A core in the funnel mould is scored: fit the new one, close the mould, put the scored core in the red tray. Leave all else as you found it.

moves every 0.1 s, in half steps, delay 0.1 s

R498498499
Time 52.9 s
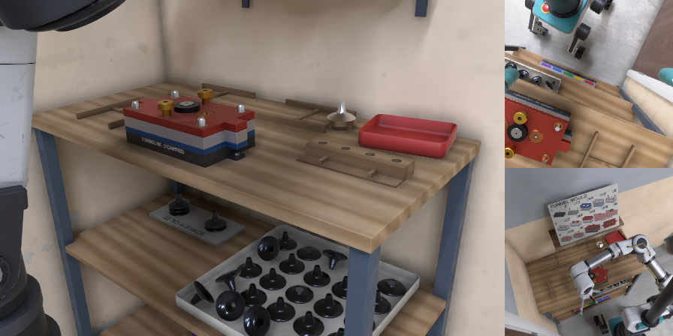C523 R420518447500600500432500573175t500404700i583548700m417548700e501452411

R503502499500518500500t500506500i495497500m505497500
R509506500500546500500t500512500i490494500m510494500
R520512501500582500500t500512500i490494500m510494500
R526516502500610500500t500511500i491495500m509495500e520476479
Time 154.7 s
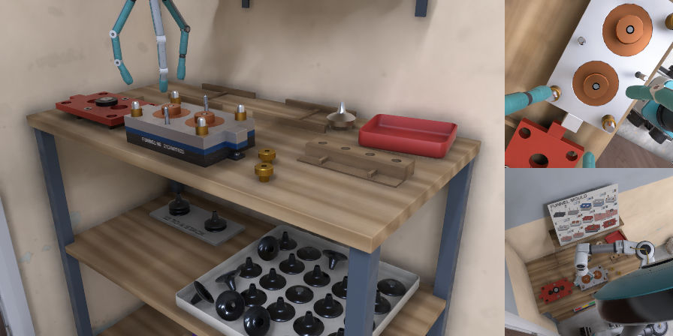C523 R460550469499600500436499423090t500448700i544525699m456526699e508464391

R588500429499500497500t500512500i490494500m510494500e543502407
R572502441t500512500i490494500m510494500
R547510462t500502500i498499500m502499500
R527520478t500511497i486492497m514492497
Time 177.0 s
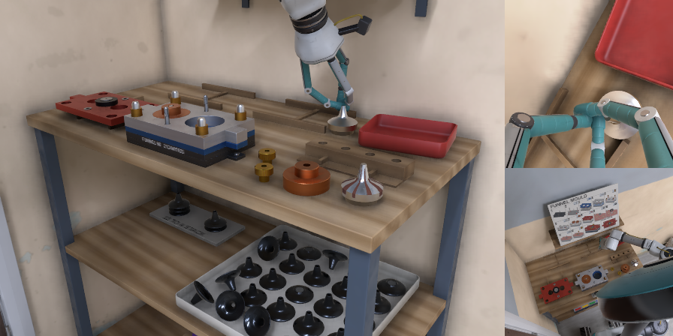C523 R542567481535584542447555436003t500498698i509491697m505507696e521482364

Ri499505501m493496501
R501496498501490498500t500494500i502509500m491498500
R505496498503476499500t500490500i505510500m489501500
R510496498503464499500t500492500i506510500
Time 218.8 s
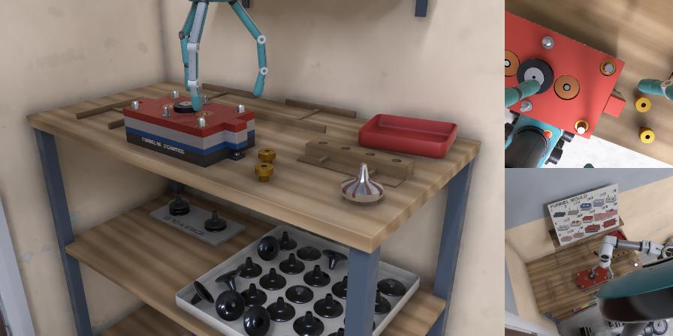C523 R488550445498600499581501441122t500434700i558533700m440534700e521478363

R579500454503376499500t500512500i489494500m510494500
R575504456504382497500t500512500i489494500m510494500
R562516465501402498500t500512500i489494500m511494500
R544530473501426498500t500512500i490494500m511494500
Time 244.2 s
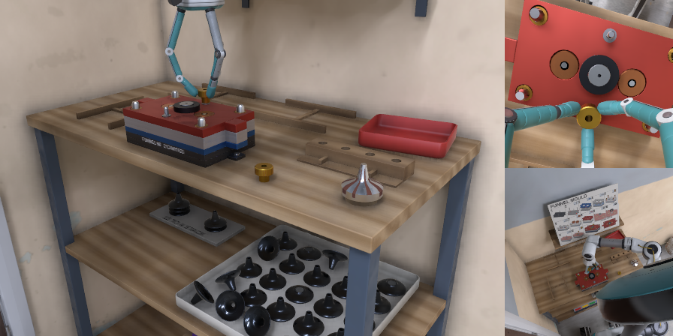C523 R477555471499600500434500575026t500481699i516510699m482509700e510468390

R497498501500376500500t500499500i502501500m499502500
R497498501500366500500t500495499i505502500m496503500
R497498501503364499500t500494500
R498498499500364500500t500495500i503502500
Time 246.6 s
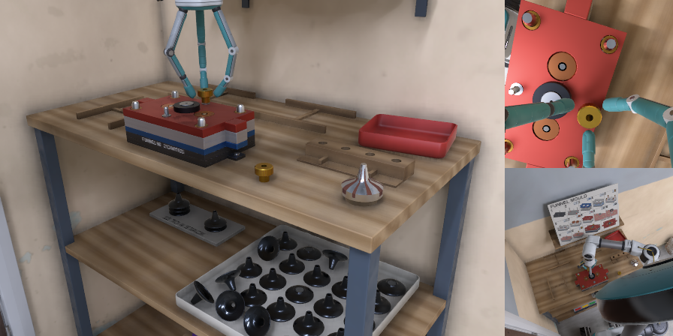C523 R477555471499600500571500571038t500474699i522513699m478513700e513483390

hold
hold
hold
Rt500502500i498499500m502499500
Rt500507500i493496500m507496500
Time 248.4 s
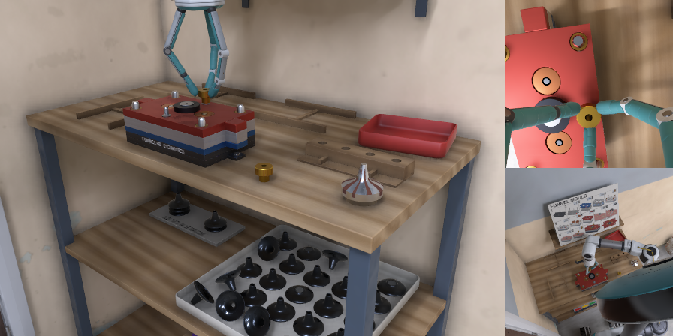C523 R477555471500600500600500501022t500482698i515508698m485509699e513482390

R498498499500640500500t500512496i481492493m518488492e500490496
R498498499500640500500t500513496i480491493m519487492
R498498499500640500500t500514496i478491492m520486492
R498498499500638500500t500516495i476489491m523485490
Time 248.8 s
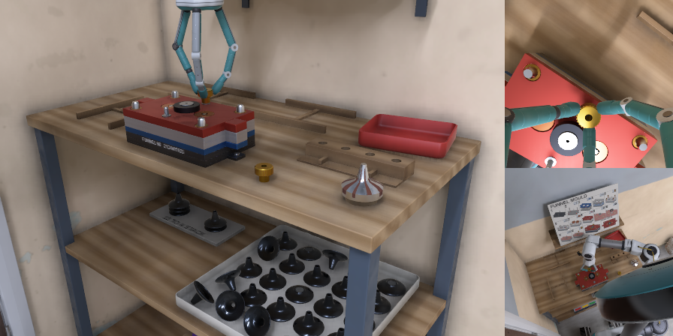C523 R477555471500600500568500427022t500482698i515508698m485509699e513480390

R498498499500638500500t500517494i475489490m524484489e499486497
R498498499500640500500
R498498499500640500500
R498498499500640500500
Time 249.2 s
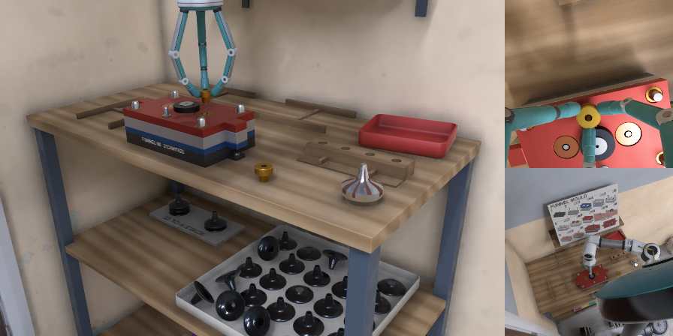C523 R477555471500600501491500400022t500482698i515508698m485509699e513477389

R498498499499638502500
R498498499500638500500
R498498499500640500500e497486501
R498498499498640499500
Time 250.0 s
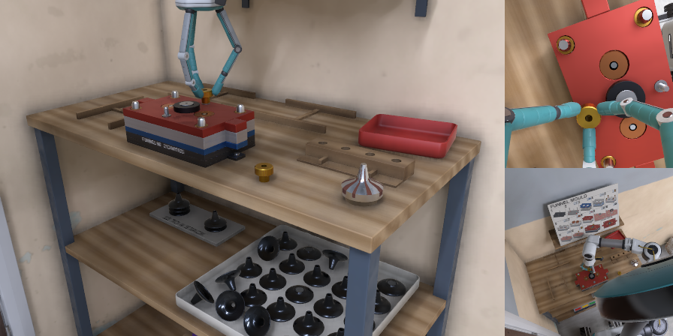C523 R477555471499600500402499518022t500483698i514509698m485509699e512472389

R496498500498640499500
R497498501498632499500
R497498501498594499500
hold
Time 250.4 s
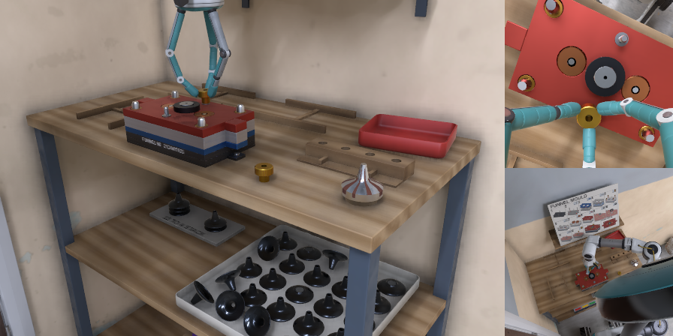C523 R477555471500600500441500581022t500483698i515509698m485509699e511469390

R498498499t500516495i474489490m524483489
hold
Rt500510498i482494494m516487493
Rt500507498i487495495m512490495
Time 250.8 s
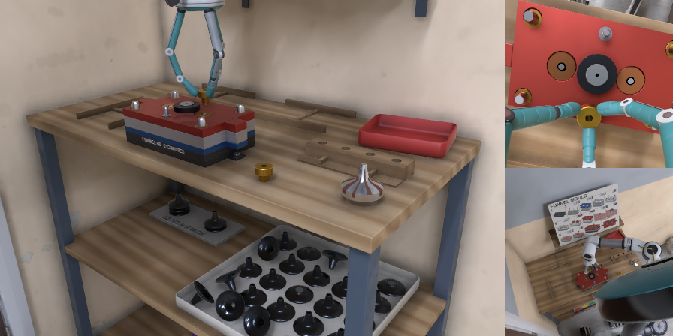C523 R477555471500600500447500585022t500483698i514509698m484509699e511469390

R498498499500490500500t500503499i496498499m505497499
R498498499500472500500t500500499i501499500m501501500
R498498499500434500500t500499500i501499500m500502500
R497498501500398500500t500498500i502499500m499502500
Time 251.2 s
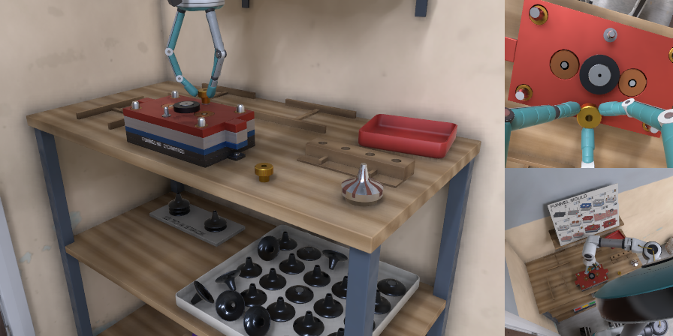C523 R477555471500600500434500575026t500481698i516511699m482509699e511470389

R497498501500376500500t500497500i502500500e506518497
R497498501502366501500t500497500i503501500m498502500
R497498501503364499500t500499500
R496498500501364498500t500499501i502501500m498502500
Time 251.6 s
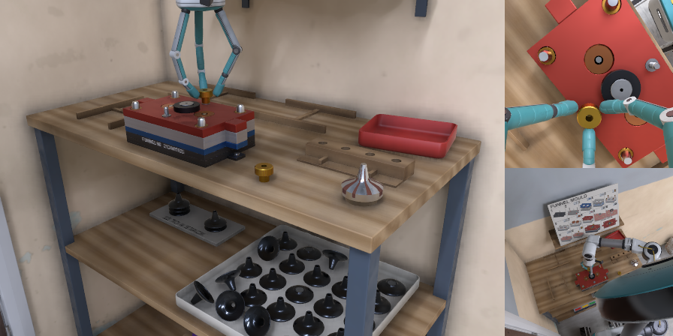C523 R477555471499600500400499508031t500478698i519511699m480512699e512473389

R496498500501364498500t500498501i502501500m498501500
R497498501500364500500t500497501i502501500e503518504
R497498501500364500500
R498498499500364500500
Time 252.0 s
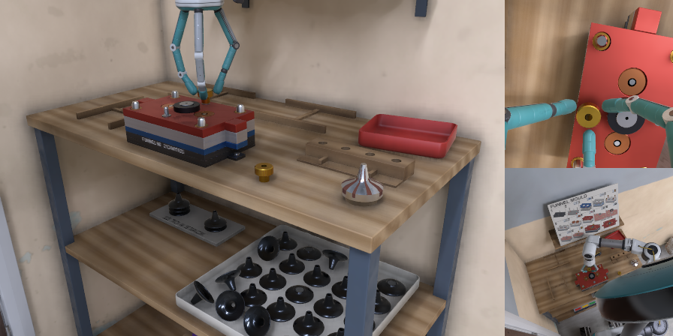C523 R477555471499600500426499433036t500476699i521513699m479513699e512476389

R496498500501364498500t500499500i501500500
R497498501503364499500e504512497
R497498501502362501500
R498498499500362500500
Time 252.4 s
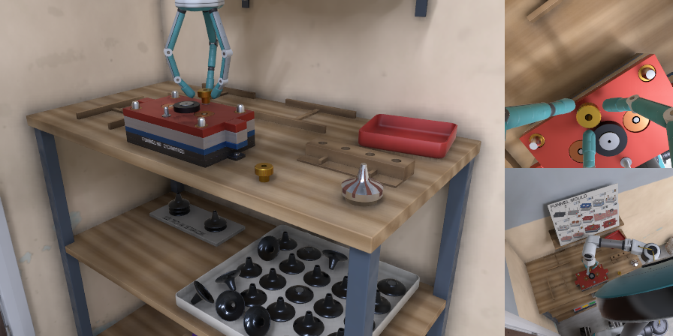C523 R477555471499600500498500400037t500475699i522513699m478513699e513478389

R498498499500364500500
R498498499501364498500
R497498501503364499500
R496498500500364500500e502508496
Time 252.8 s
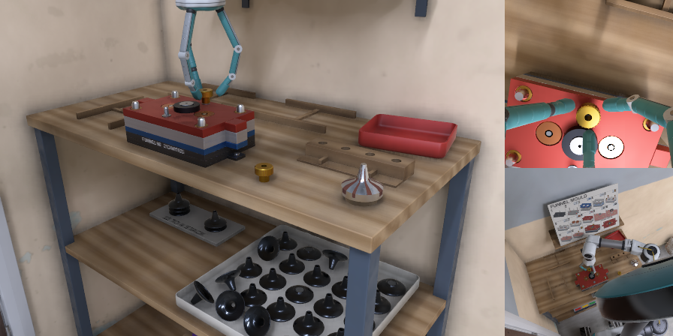C523 R477555471499600500572500431037t500475699i522513699m478513699e513480390

R496498500500364500500
R497498501500364500500
R497498501500364500500
R498498499500364500500
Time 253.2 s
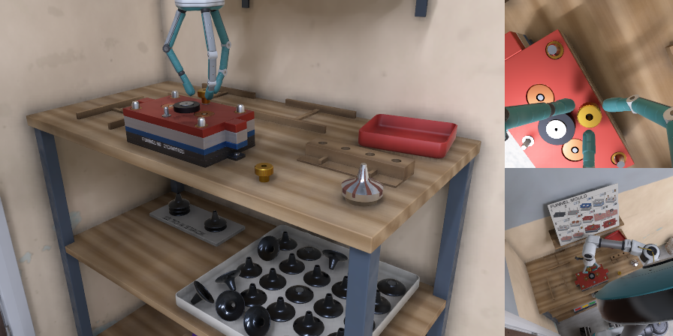C523 R477555471499600500600501505037t500475699i522513699m478513699e513482390

R498498499500364500500
R496498500502370501500
R497498501502408501500
R497498501501452498500
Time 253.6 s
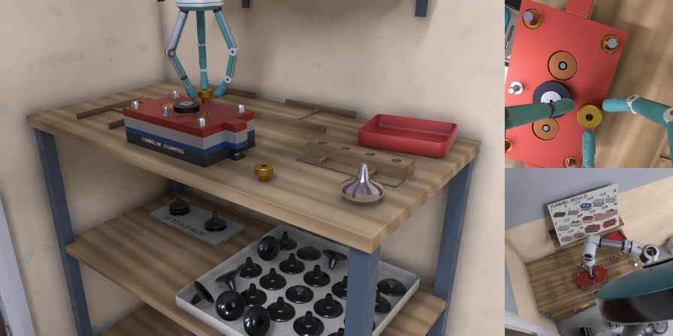C523 R477555471499600500570501572037t500475699i522513699m478513699e513484390

hold
hold
R498498499500500500500
R498498499
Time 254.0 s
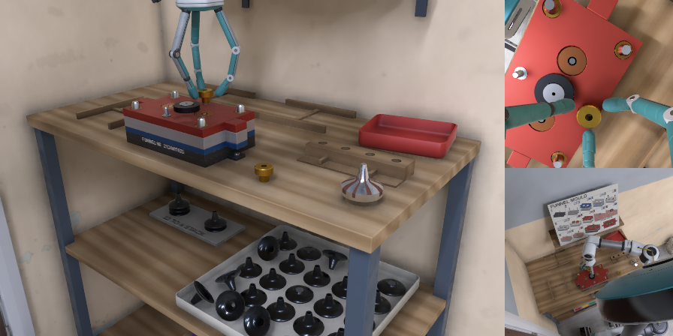C523 R477555471500600500565500576037t500475699i522513699m478513699e513484390

Rt500502500i498499500m502499500
Rt500508500i494496500m504497500
Rt500510500i491495500
Rt500504500i496498500m504497500
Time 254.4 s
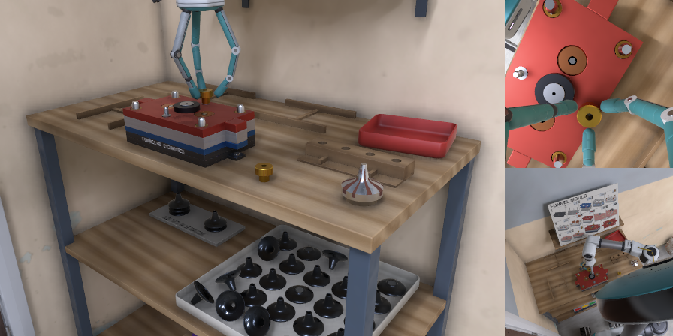C523 R477555471500600500565500576027t500481699i517510699m482510699e513484390

Rt500499500i501501500m504498500
Rm504498500
Rt500509498i489494497m508496497
Rt500516495i481489493m516491493
R496498500500508500500t500514496i483490494m515492494
R497498501500544500500t500515495i481489493m517490493e500494500
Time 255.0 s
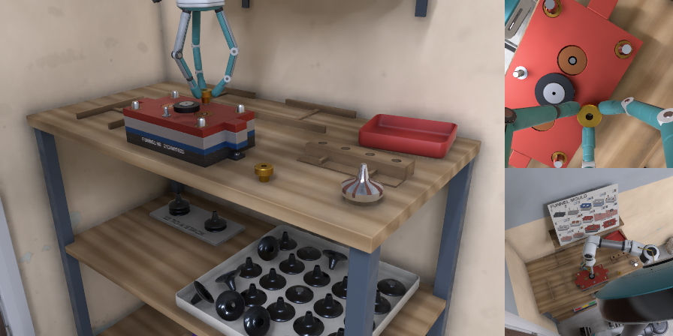C523 R477555471500600500565500576023t500483699i516510699m485508699e513484390

R497498501500584500500
R497498501500614500500
R497498501500626500500
R497498501500630500500
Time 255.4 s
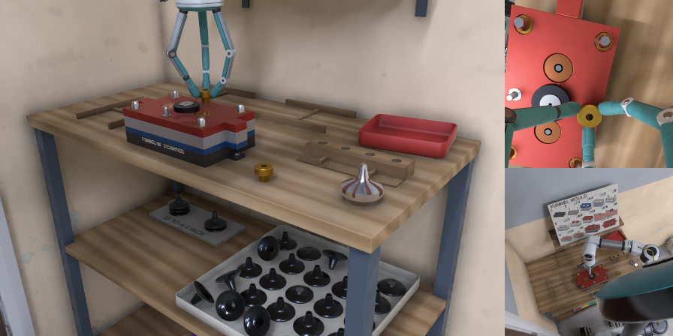C523 R477555471500600500593500537022t500483699i515510699m485508699e513483390

R497498501498632499500e499488497
R497498501498632499500t500516495i481488493m518490493
R497498501500630500500t500515495i482489493m517491493
R499498502500630500500
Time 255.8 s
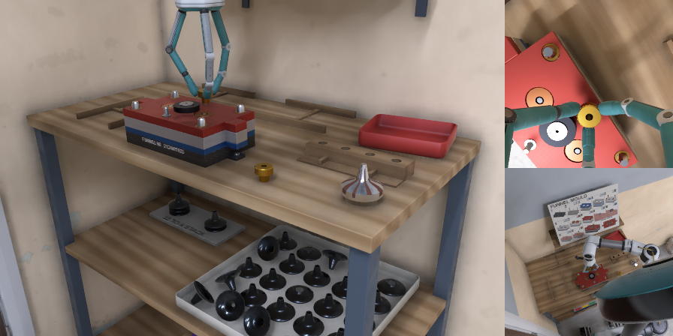C523 R477555471500600500592500460022t500483699i515510699m485508699e513481390

R500498500500630500500
R500498500500630500500i481488492m518490493
R500498500500630500500t500517494i479486491m521488491e499486497
R500498500500630500500t500519493i476485490m524487490
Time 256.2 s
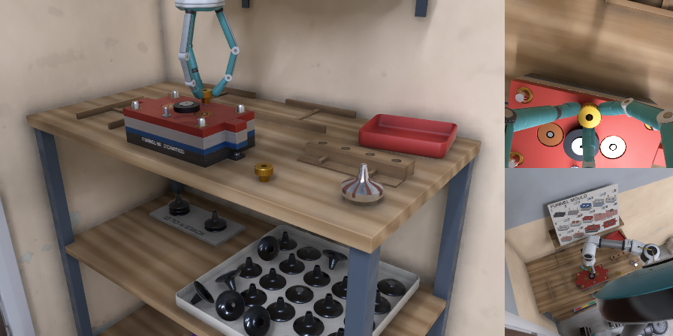C523 R477555471499600500537501407022t500483699i515510699m485508699e513479389

R498496499498632499500t500521493i475484489m525486489
R498498499498632499500t500520493
R498498499498630499500
R498496499500630500500
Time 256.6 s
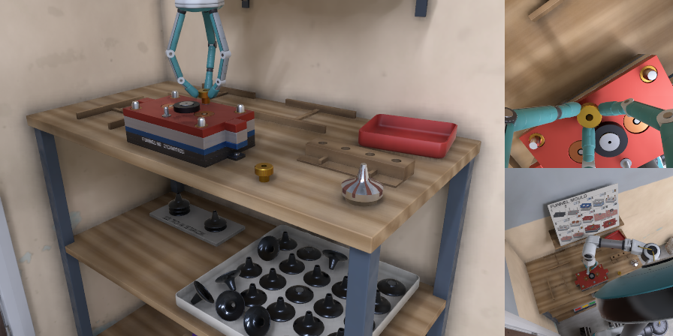C523 R477555471500600500461500408022t500483699i515510699m485508699e512477390

R498496499500630500500
R499498497500630500500e498482495
R498498499500630500500
R498498499500630500500
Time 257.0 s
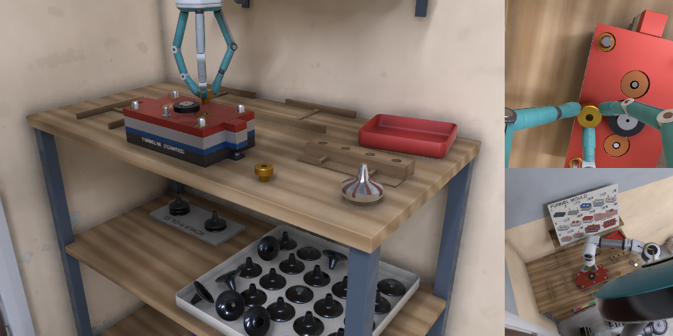C523 R477555471500600501407500462022t500483699i515510699m485508699e512474389

R496498498500632500500
R496496498499632502500t500517494i479485491m521489491
R496496498499630502500t500514496i481486493m519490493
R496496498499630502500t500517494i479485491m522489491
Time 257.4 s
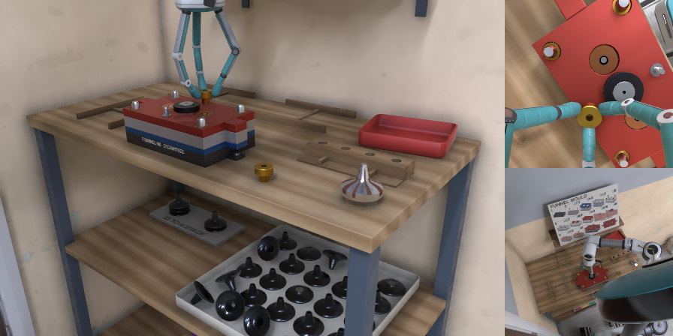C523 R477555471500600501408500539022t500483699i515510699m485509699e511472389

R496498498498622499500t500519493i476484489m524487490e494482503
R496498498498588499500t500520493i473485488m524484489
Rm523482489
Ri471487488m522482489
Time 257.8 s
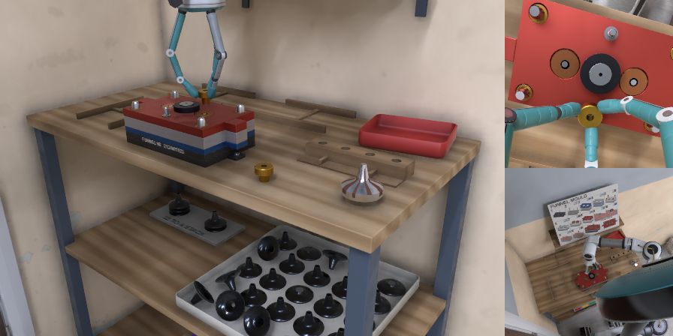C523 R478555471500600500450500587022t500484698i517508699m487511699e511469389

hold
Ri471488488m521481489
R496496500t500514496i478491492m516485493
R496496500500498500500t500505499i493497498m506495498
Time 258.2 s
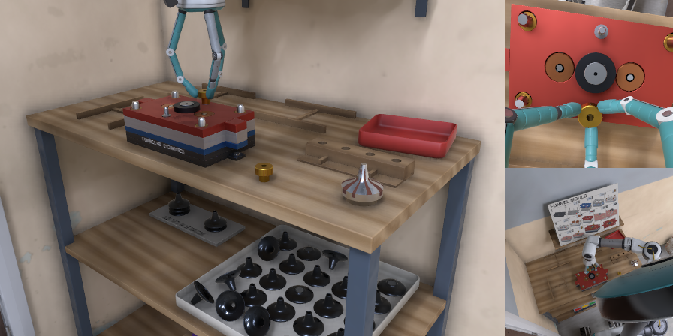C523 R478555471500600500453500588022t500484698i516508699m487511699e511469389

R496496500500494500500t500499500i501500500m500501500
R496496500500492500500i501500500m499501500
R496496500500492500500t500499500i502501500m499501500
R497496501500492500500t500498500i502501500m499501500
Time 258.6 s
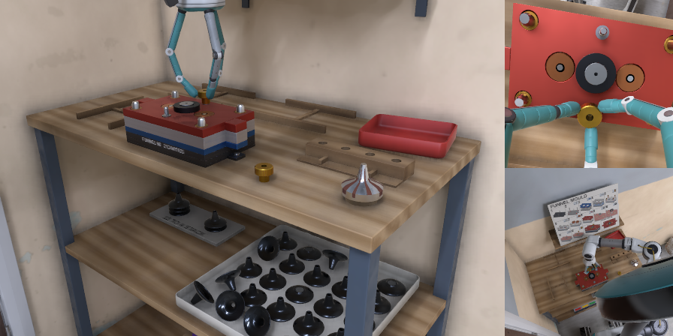C523 R477555471500600500450500586026t500482699i518509699m484512699e511469390

R497494501500488500500t500494500i505503500m495503500
R498490499500468500500t500493500i504503500m494502500
R499482497501444498500m495500500
R504468488501420498500
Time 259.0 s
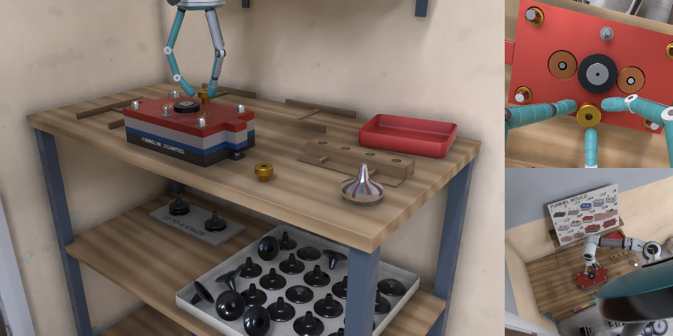C523 R477554471499600500439500580038t500475699i522512699m479514699e511469389

R509456475500404500500i500501500m499499500
R524460451500392500500
R537474427500384500500
R546492409500378500500e537514404
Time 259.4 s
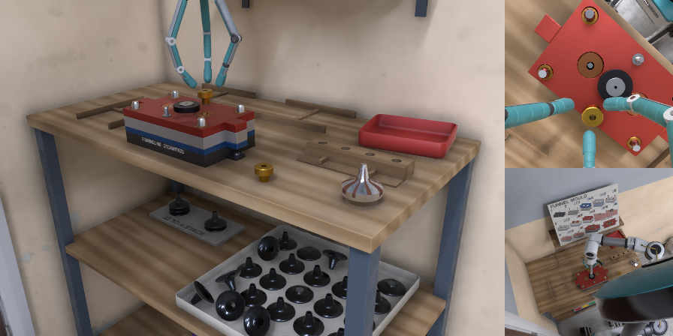C523 R480548466500600500406499533039t500474699i522513700m478513700e514469381

R548502401500374500500
R550508397500370500500
R550514397499368497500
R551518396499368497500
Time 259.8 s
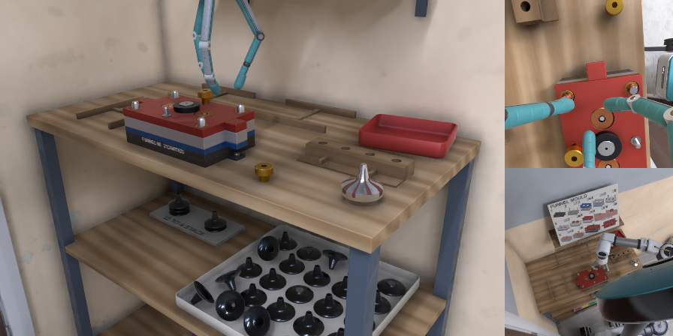C523 R489549449499600501409500459039t500474699i522513700m478513700e520474362

R549522399499370497500e514530388
R548530401498370499500
R544540408498372499500
R538552420498378499500
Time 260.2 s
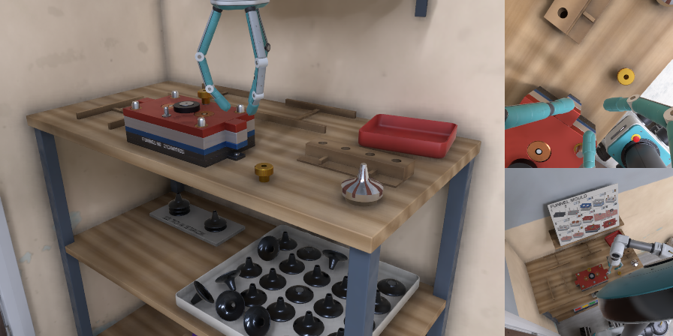C523 R498553431500600501464501407039t500474699i522513700m478513700e522479343

R530556435498390499500
R518552458498414499500
R510540478500438500500e498518470
R502524492500464500500
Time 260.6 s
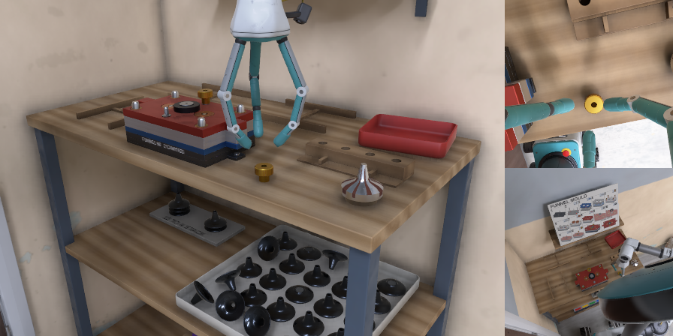C523 R503563420500600500525500403039t500474699i522513700m478513700e522485333

hold
hold
hold
hold
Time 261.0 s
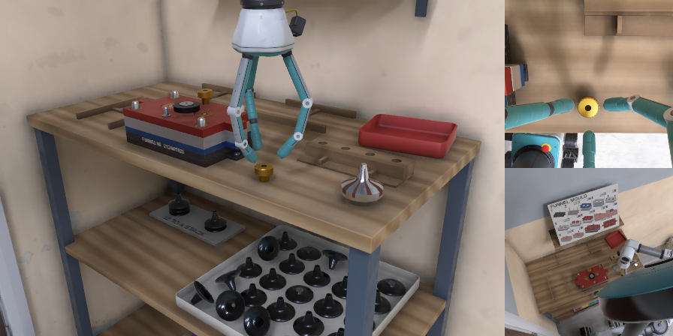C523 R504565420500600500535500406039t500474699i522513700m478513700e522485333

R497506501
R497516501
R497526501
R497526501
R497524501
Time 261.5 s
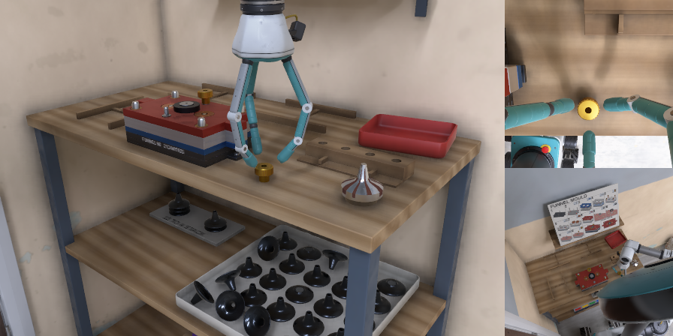C523 R504568420500600500535500406039t500474699i522513700m478513700e522487333

R497520501
R497514501
hold
hold
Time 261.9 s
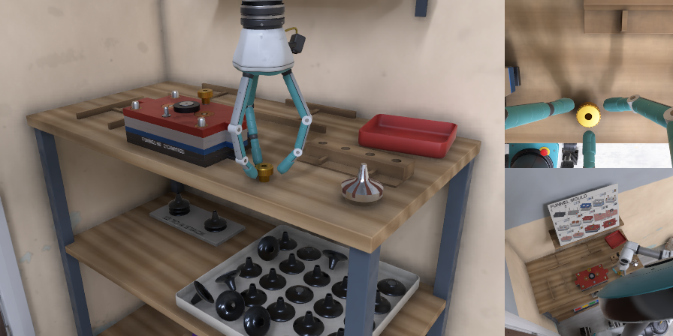C523 R504572420500600500535500406039t500474699i522513700m478513700e522488334

hold
Rt500502500i498498500m502498500
Rt500507500i493496500m507496500
Rt500511500i491495500m509495500
Rt500504499i494497498m506497498
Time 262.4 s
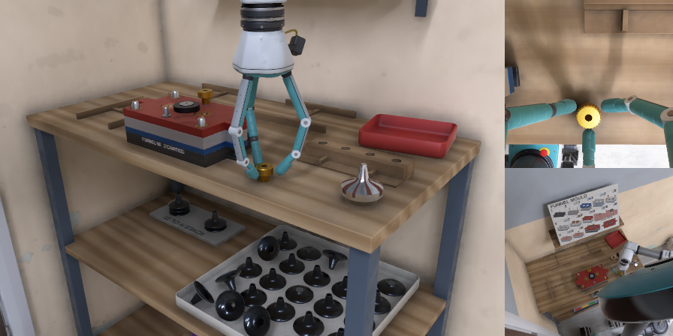C523 R504572420500600500535500406026t500481699i517510700m483510700e522488334

Rt500508498i488493496m512493496
Rt500513495i482490492m518489492
Rm518490493
hold
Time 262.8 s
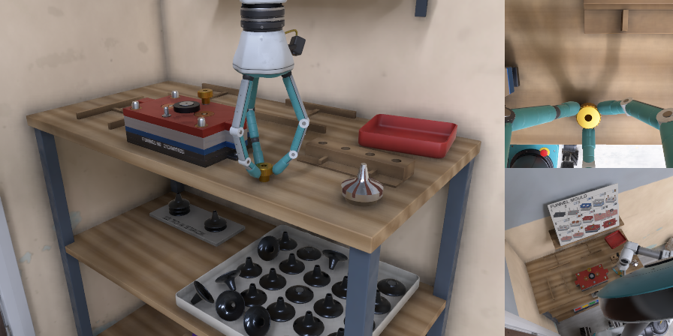C523 R504572420500600500535500406022t500482698i515509698m484509699e522488334

Ri483490494m518490493
hold
hold
R498486499500476500500
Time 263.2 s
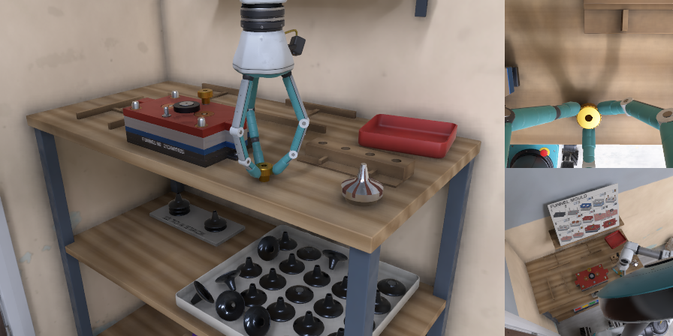C523 R504572420500600500535500406022t500482698i515509699m485509699e522488334

R497472501500450500500
R491448504500420500500
R484428509500402500500e498472508
R472414519501386498500
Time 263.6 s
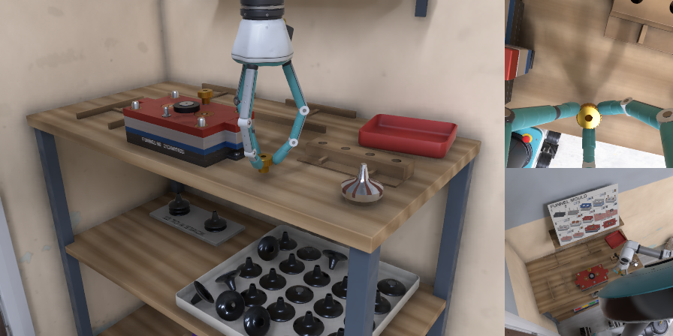C523 R503565420500600500569500427022t500482698i515509699m485509699e522486334

R459410530501376498500
R443420542500370500500
R434434551498370499500e502474569
R424450557498370499500e500478581
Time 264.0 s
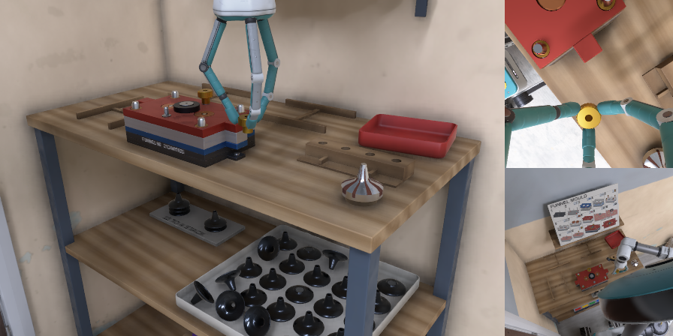C523 R495552427500600500600500494022t500482698i515509699m485509699e522480343

R417462562500370500500e497480587
R413472565500368500500e494490592
R412478567500368500500e490492595
R412484567500368500500e486500599
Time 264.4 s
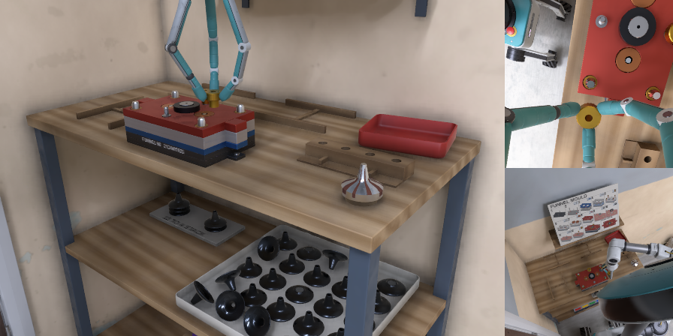C523 R481546438500600500574500567022t500482698i515509699m485509699e521477360

R411488566500370500500e482502597
R415492561499376502500e479504591
R424498557502384501500
R442510541502400501500
